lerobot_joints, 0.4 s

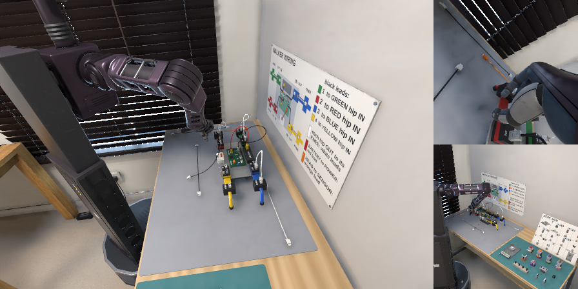R joints 6 95 -62 124 -33 -18 92, 328 -323 123, 21 -9 -97, 84 53 14, 12, tips 12 22 105, 13 56 105, 5 37 62, -9 34 55, -18 33 50. Torso joints 714. Base. Camera -259 -829 646, 64 49 -60, 56 -82 -8
{"j1.pos": 6.3, "j2.pos": 95.2, "j3.pos": -61.7, "j4.pos": 124.2, "j5.pos": -33.1, "j6.pos": -18.2, "j7.pos": 92.4, "grip.pos": 15, "thumb_x.pos": 12.4, "thumb_y.pos": 21.7, "thumb_z.pos": 104.5, "index_x.pos": 13.0, "index_y.pos": 56.4, "index_z.pos": 105.2, "middle_x.pos": 5.5, "middle_y.pos": 36.8, "middle_z.pos": 62.3, "ring_x.pos": -8.6, "ring_y.pos": 34.2, "ring_z.pos": 55.4, "little_x.pos": -18.1, "little_y.pos": 32.9, "little_z.pos": 50.3, "t1.pos": 713.7, "forward.pos": 0.0, "left.pos": 0.0, "turn_left.pos": 0.0}

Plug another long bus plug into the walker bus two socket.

{"j1.pos": 8.7, "j2.pos": 93.1, "j3.pos": -64.2, "j4.pos": 117.9, "j5.pos": -36.9, "j6.pos": -4.4, "j7.pos": 99.8, "grip.pos": 15, "thumb_x.pos": 12.5, "thumb_y.pos": 21.6, "thumb_z.pos": 104.5, "index_x.pos": 12.9, "index_y.pos": 56.5, "index_z.pos": 105.2, "middle_x.pos": 5.4, "middle_y.pos": 36.9, "middle_z.pos": 61.9, "ring_x.pos": -8.7, "ring_y.pos": 34.2, "ring_z.pos": 55.4, "little_x.pos": -17.6, "little_y.pos": 33.0, "little_z.pos": 50.0, "t1.pos": 713.7, "forward.pos": -0.1, "left.pos": 0.0, "turn_left.pos": 0.0}
